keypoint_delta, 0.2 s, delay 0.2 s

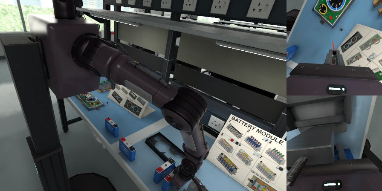R 227 741 472, -9 99 11, -78 0 -63, 23. L -183 582 1154, -1 100 0, 25 0 97, 12. Base. Camera 764, 4 48 88, 100 -9 0

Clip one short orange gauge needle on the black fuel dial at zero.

R499504500501499499501499499 L500500500497500488502500511 B500500500
